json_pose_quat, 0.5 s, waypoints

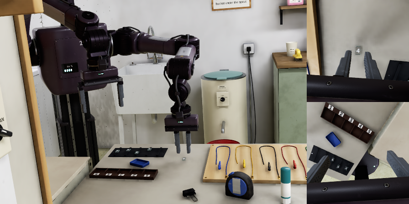R 531 -7 234, 0 0 -100, 0 -100 0, 110. L 553 254 37, 0 0 -100, -54 -84 0, 24. Camera 1780 -293 542, -91 33 -24, 36 93 -8
{"right": {"position": [0.531, -0.007, 0.234], "rotation": [0.001, 1.000, 0.000, -0.001], "gripper": 0.110}, "left": {"position": [0.553, 0.254, 0.037], "rotation": [0.000, 0.960, -0.282, 0.001], "gripper": 0.024}}

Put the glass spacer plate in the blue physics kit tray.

{"right": {"rotation": [0.001, 1.000, 0.000, 0.000]}, "left": {"position": [0.553, 0.253, 0.012]}}
